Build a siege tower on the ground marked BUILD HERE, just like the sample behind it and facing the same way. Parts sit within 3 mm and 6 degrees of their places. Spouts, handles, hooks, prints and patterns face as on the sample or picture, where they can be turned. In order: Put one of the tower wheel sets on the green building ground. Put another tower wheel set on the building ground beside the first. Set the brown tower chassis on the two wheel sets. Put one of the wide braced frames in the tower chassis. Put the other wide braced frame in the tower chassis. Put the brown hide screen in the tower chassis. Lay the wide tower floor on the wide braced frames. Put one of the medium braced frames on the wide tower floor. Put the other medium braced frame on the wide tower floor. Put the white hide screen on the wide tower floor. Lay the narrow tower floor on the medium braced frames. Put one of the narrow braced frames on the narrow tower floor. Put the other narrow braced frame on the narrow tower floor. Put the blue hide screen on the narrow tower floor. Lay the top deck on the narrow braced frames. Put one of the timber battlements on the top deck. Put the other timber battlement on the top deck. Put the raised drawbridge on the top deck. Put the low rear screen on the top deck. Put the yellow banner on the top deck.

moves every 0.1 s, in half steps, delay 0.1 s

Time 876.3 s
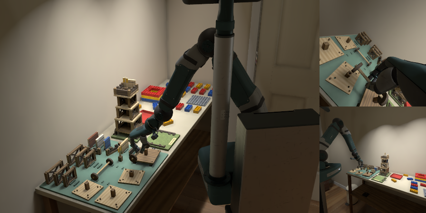C526 R471701560500600508407498535003t515537624i521556625m504555625e542575525

Rt499508498m501496498 B570497463
B570497463
B569498466
B566498468
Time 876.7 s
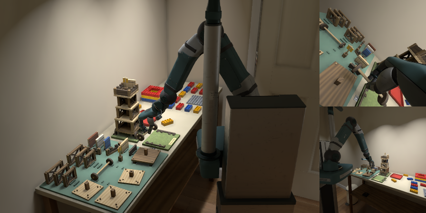C526 R479702602501600508411498546003t515537625i521556625m504555625e545575559

B562498468
B556498470
B549499475
B540499480
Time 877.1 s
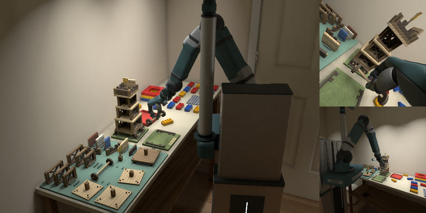C526 R488702637502600508416498554003t515537625i521556625m504555625e550575588

B531499484
R501498497 B522499488
B512499495
hold
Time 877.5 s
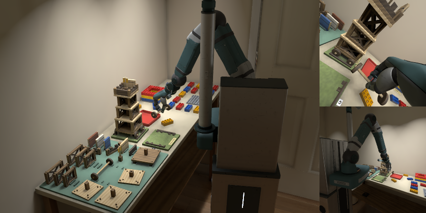C526 R494702653502600507418498557003t515537625i521556625m504555625e554575604

hold
hold
hold
hold
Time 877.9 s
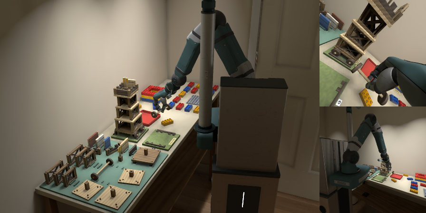C526 R494701653502600508418498557003t515537625i521556625m504555625e555575605

hold
hold
R495506484500496500500 B500500500
R487512466500492500500
